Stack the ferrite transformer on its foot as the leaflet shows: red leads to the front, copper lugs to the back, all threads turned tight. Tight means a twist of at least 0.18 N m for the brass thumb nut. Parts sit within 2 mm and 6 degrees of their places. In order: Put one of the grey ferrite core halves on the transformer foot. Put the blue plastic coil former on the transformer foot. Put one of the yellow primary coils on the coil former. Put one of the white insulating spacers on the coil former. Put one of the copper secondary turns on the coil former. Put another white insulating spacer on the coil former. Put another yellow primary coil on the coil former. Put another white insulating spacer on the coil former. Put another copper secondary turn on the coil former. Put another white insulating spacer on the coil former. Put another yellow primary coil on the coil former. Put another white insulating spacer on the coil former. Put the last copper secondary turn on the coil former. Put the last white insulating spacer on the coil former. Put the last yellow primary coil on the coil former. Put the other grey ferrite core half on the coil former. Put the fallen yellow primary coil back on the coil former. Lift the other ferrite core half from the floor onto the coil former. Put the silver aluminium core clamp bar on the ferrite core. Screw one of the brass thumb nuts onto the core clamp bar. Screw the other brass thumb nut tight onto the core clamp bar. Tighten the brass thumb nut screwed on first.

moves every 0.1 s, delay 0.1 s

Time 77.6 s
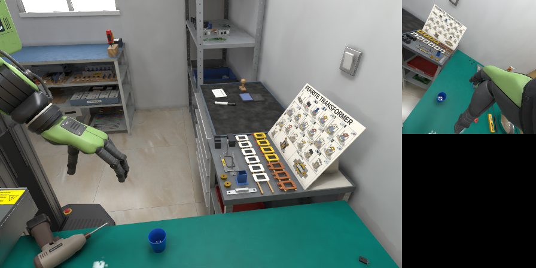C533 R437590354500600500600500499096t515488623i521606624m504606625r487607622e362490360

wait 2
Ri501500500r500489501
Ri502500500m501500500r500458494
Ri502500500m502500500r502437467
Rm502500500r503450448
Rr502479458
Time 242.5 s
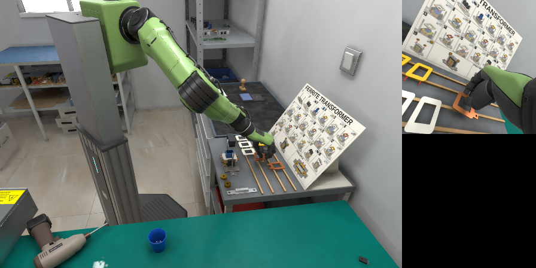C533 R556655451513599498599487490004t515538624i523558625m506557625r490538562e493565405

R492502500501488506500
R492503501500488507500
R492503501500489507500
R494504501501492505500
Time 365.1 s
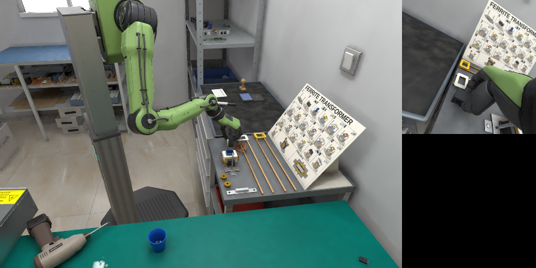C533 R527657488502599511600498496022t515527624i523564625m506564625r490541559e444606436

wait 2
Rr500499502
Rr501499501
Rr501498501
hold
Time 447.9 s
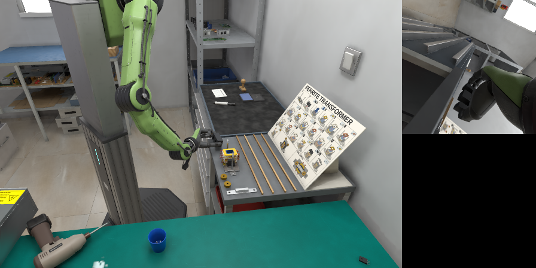C533 R510657482595515529471498596059t515509624i524584625m506584625r490535564e440583434

R497507502499502495500
R498505501499501498500
R499503501
R499502501500500499500
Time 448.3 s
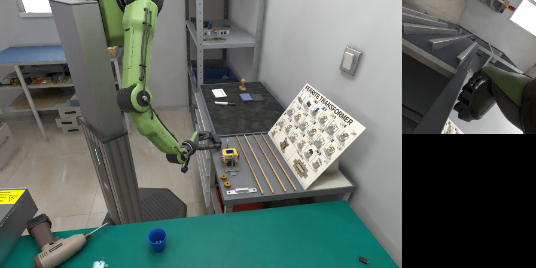C533 R509659483596511527473501596059t515509624i524584625m506584625r490535564e439586437

hold
hold
hold
hold
R500502500500500500500
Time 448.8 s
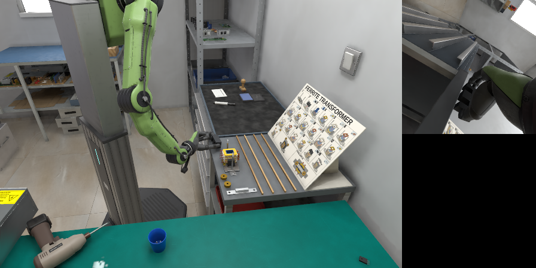C533 R509659483596510526474501596059t515509625i524584625m506584625r490535564e439586438

R500503500
R500503501500501500500
R500503501
hold
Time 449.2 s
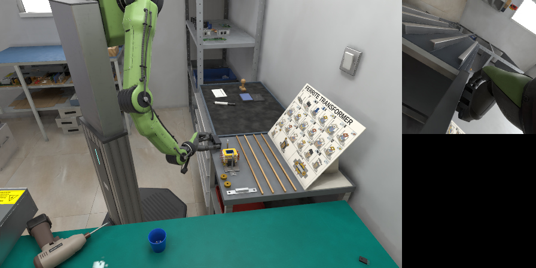C533 R509661483596510525475501597059t515509625i524584625m506584625r490535564e440587439

R499501500
hold
hold
hold
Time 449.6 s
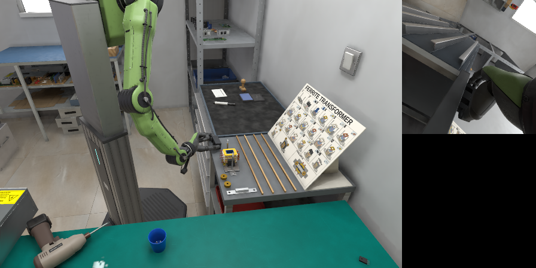C533 R509661483596510525475500597059t515509624i524584625m506584625r490535564e440587440

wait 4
Rt500514499i499493500m500493499r500499501
Rt500501500i500500501m500499500r500500499
Rt500498500i500501500m500501500r500500499
R500500501t500498500i500502500m500503500r500501500
Rt500497500i500504499m500504500
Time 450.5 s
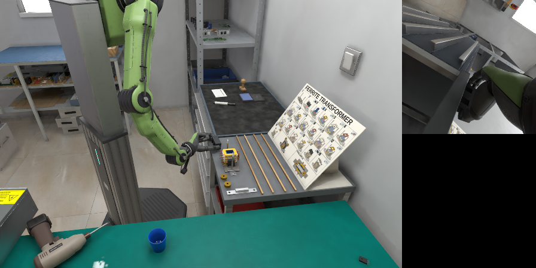C533 R509661483596510525475501597063t516507624i524585626m506585625r490535564e440587440

Rt500493500i500508500m500507500r500502501
Rt500493500m500507500r500503501
Rt500496500m500504500r500503501
Rr500503501
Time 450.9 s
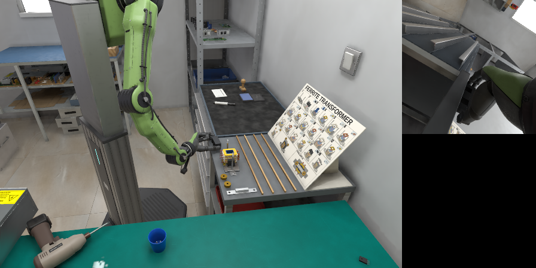C533 R509661483596510525475501597078t515500625i524593626m507593625r490537565e440587440

hold
R500496499500499500500
R500488499500496500500
R500481500501495502500
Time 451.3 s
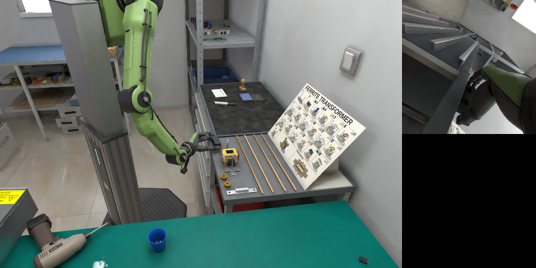C533 R509660483596510526474501597078t515500625i524593626m507593625r490540566e439586437

R501477501502494506500
R501480504502494511500
R501488507502497515500
R501494508502500516500
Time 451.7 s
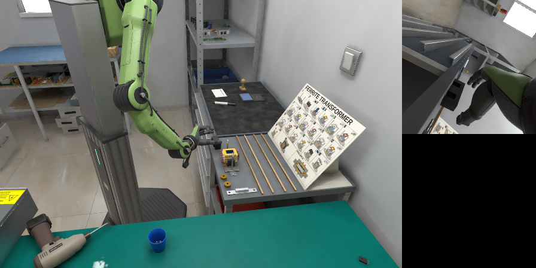C533 R509652484592521533467495594078t515500625i524593626m507593625r490540566e440578427

R501496508502501516500
R501497507501501514500
R501498506501501511500
R501499505501501507500
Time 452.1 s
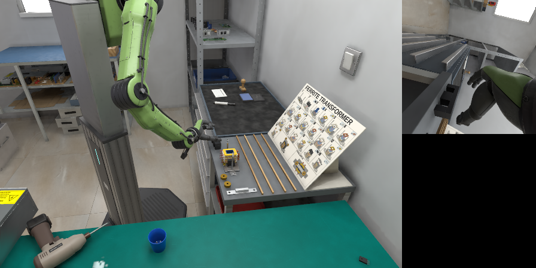C533 R509651487586540532471486595078t515500625i524593626m507593625r490540566e441575424

R501499503500501503500
hold
hold
hold
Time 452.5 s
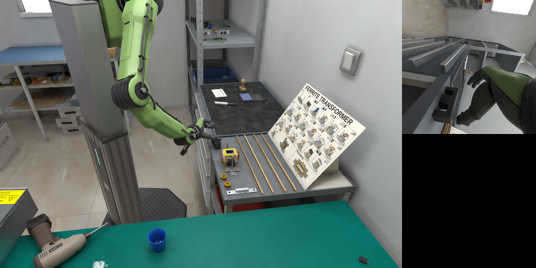C533 R510651489584544532473484595078t515500625i524593626m507593625r490540566e441574423

B500500496
R500500500 B500500482
B500500463
R499500499 B500500448
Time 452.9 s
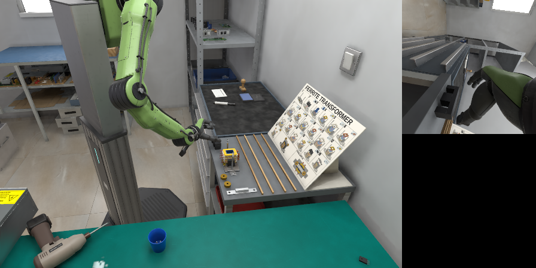C533 R509651483586544527478484596078t515500625i524593626m507593625r490540566e437574421

B500500440
R499500499 B500500440
B500500448
B500500462
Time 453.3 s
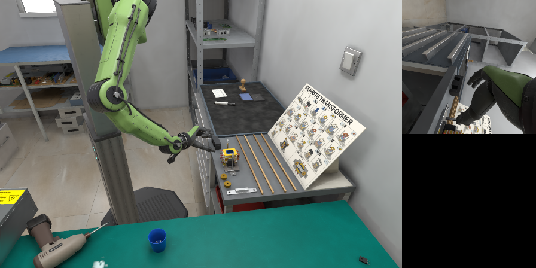C533 R503651465589544512495484599078t515500625i524593626m507593625r490540566e422574417

B500500481
R501499501
hold
hold
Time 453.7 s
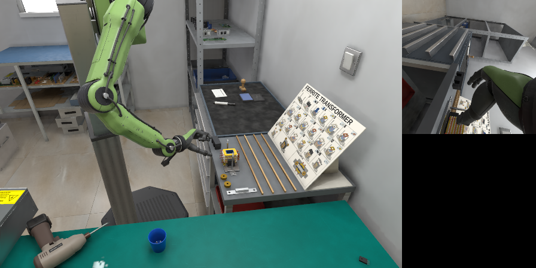C533 R502651462590544509498484599078t515500625i524593626m507593625r490540566e419574417

hold
hold
R501500502501501503500t500505500i500496500m500494500
R502499505502502505500t500511500i500489500m500488500
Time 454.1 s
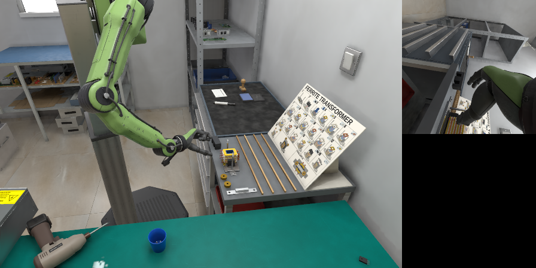C533 R502651463589545509499484599076t515501625i524592626m507592625r490540566e419574417

R503499507502503507500t500511500m500488500
R503499507503504509500t499511500i500490500m500488500
R503499507503504510500t499510500i500489500m500489500
R503498507503505511500t500510500i500490500m500495500
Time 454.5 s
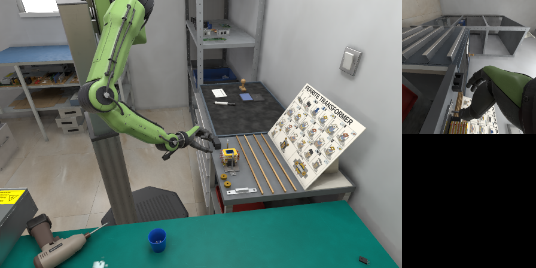C533 R503651465583555506506480598047t515515625i524578626m506576626r490540566e419574416

R503498507504506512500t500502500m500496500
R504498507504507513500t500503500
R504498508504509514500t500502499i500497499m500497499
R504498508504510514500t501510498i500494499m500495498r500501499
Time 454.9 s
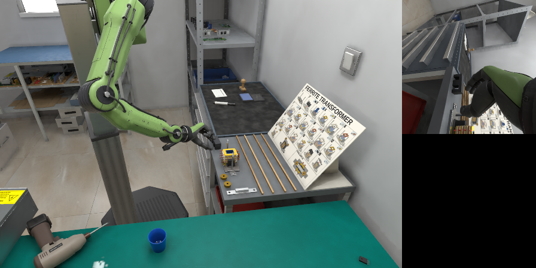C533 R504651468571570501521477595036t515520624i524571625m506572625r490540566e420573415

R505498508505512515500t500502500i500501500m500501500r500501501
R505498509505514515500i500502501m500502501
R505498509505515515500i500503500
R506498509506517514500
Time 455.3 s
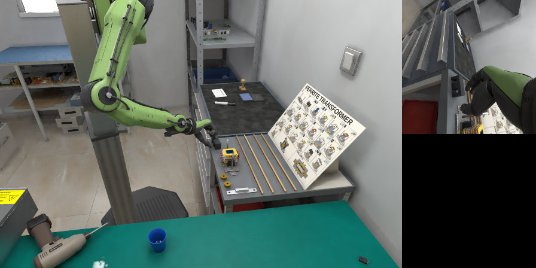C533 R506651472553585494545478587034t515523624i524571626m506572625r490541566e421575416

R506498509507518514500
R505498509507519514500
R505499509507519513500
R506499509506519512500
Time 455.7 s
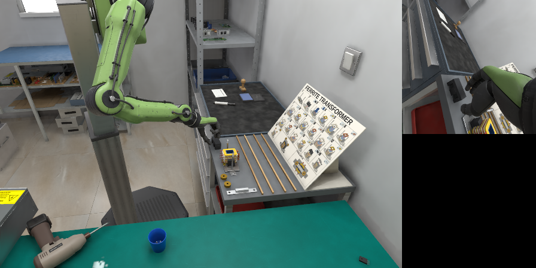C533 R507650475532594492571481568034t515522624i524571625m506572625r490541566e422579421

R506500509506519511500
R506499509506518510500
R505499508505517509500
R505500508505515509500
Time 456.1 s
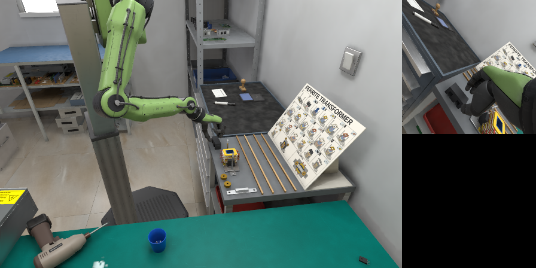C533 R509650479517598494587488547034t515522624i524571625m506572625r490541566e424584426

R504500508504514507500
R505499508504512506500
R504500507503510505500
R503500505502507504500
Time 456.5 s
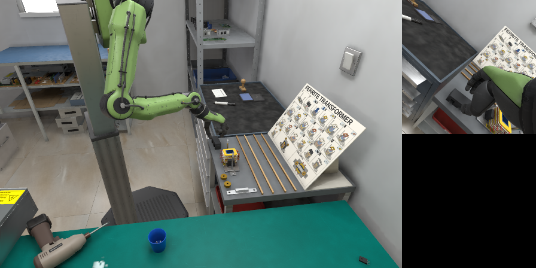C533 R510650482504600498596496527034t515522624i524571625m506572625r490541566e426589433

R501500503501504502500
hold
R500500500
hold
hold
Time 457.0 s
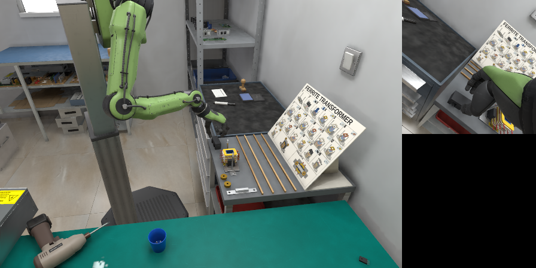C533 R511650483502600499597498523034t515522624i524571625m506572625r490541566e427590434

hold
R500499499
hold
hold
hold
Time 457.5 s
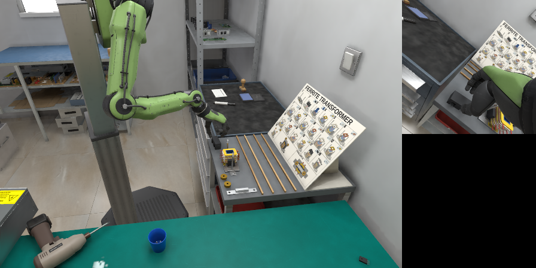C533 R511650483502600499597498523034t515522624i524571625m506572625r490541566e427590434

R501508500
R501515501501500500500
R501517501
R501514500
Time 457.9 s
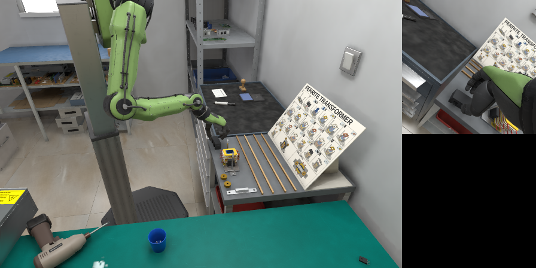C533 R511655483502600500597498523034t515522624i524571625m506572625r490541566e427591436

R500508500
R500503500500501500500
hold
R500500500500500500500
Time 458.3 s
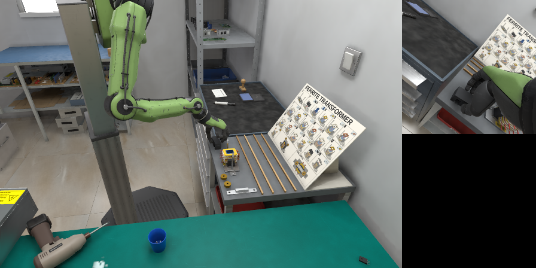C533 R511658483502600500597498523034t515522624i524571625m506572625r490541566e427592437

Rt500505500i500497500m500495500
Rt500506500i500496500
Rm500494500
Rt500502500i500496500m500494500
Rt500499500i500496501m500497500
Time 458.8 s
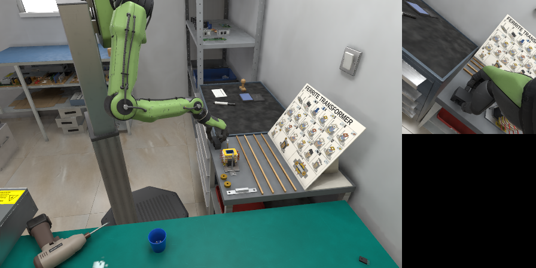C533 R511658483502600500597498523026t515527625i524568625m507567626r490541566e427591437

Ri500496500m500500499
Rt500502499i500500499m500498499
Rt501511498i499498499m500494498r500500498
Rt501518495i499494498m499491497r500500497
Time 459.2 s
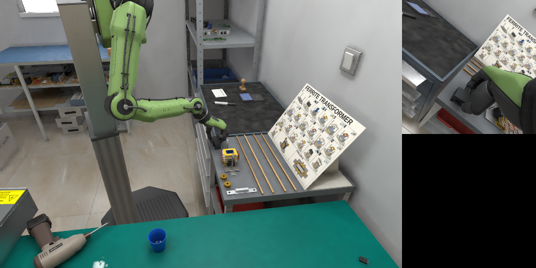C533 R511658483502600500597498523025t515526624i524566625m507565625r490541566e427591437

Rt502522494i499491498m499489496
Rr500500497
Rt501520494r500500497
hold
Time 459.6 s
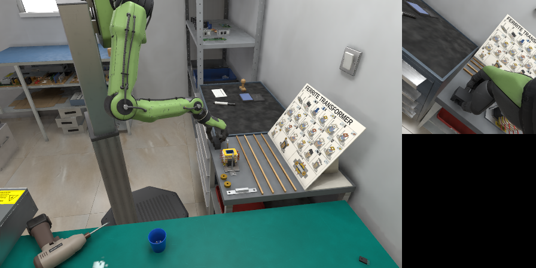C533 R511658483502600500597498523022t515528624i524565625m506564625r490541563e427591437

Rr500500497
hold
Rr499498501
Rr499498501
Rr500498502
Rr500498501
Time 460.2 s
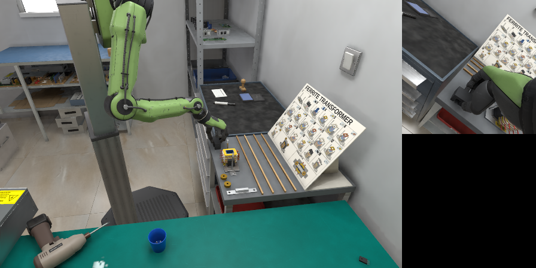C533 R511658483502600500597498523022t515528624i524565625m506564625r490537562e427591437

Rr500498502
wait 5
R500490499500501500500
R501480496500502500500
R503470487499505500500
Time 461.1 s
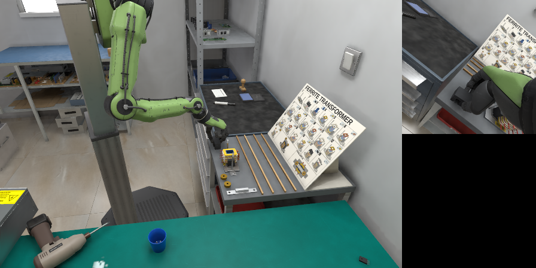C533 R511655482502600500598498522022t515528624i524565625m506565625r490537563e427590435

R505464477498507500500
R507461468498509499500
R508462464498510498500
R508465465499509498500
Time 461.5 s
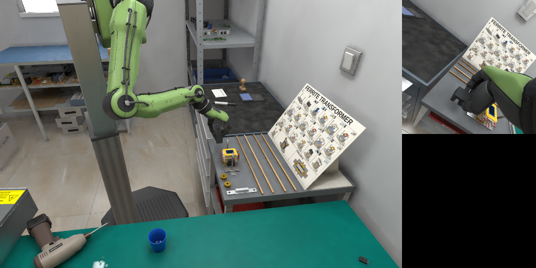C533 R513640471503600498599498511022t515528624i524565625m506565625r490537563e436577416

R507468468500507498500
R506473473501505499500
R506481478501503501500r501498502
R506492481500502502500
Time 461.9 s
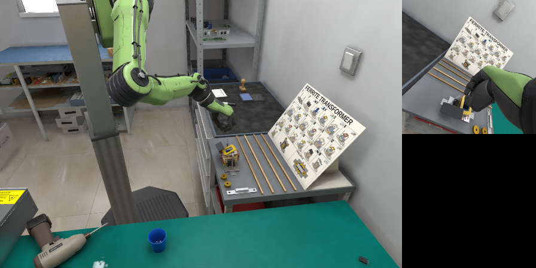C533 R516627458505600498600495502000t516546619i523557623m506555622r490537563e456548398

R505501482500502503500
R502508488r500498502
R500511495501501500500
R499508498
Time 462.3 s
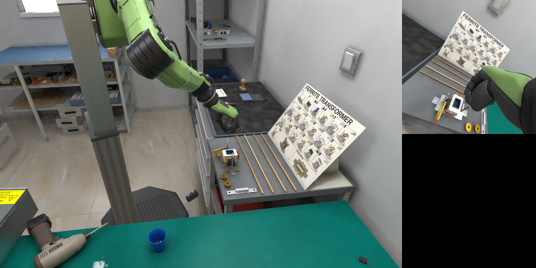C533 R518628452502600499600498500000t516547619i523557623m506555622r491534566e461542397

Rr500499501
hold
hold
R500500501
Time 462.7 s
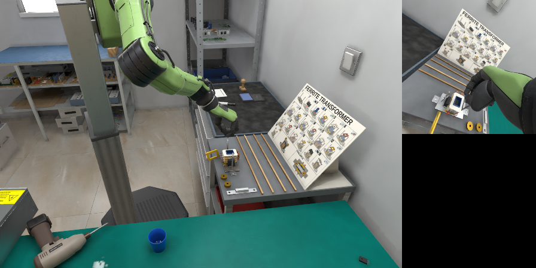C533 R518630452502600499600498499000t516547619i523557623m506555622r491533567e460544397

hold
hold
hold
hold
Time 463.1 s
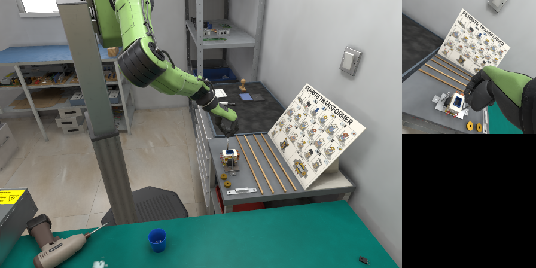C533 R518629452502600499600498499000t516547619i523557623m506555622r491532567e460544397

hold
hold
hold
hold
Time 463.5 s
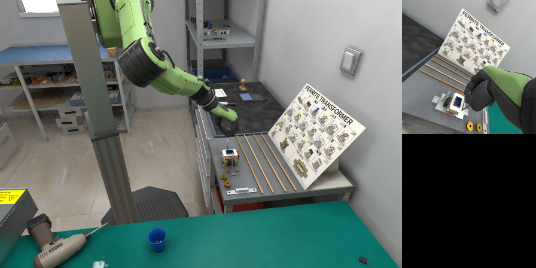C533 R518630452502600499600498499000t516547619i523557623m506555622r491532567e460544397

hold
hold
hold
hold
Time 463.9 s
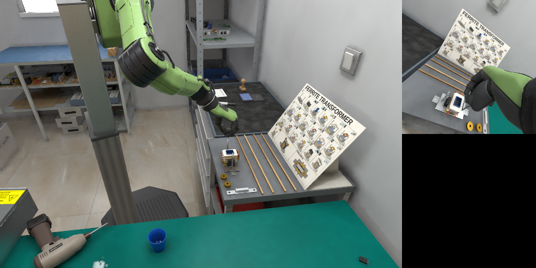C533 R518630452502600499600498499000t516547619i523557623m506555622r491532567e460544397

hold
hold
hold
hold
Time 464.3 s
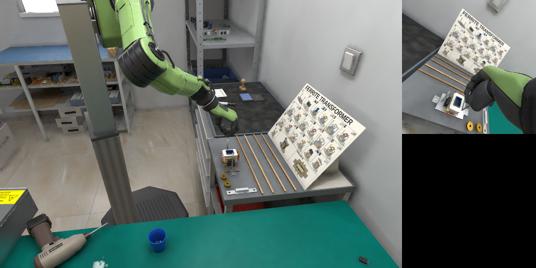C533 R518630452502600499600498499000t516547619i523557623m506555622r491532567e460544397

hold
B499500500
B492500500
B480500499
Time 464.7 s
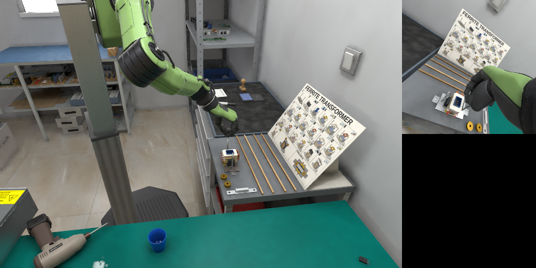C533 R518630452502600499600498499000t516547619i523557623m506555622r491532567e458544397

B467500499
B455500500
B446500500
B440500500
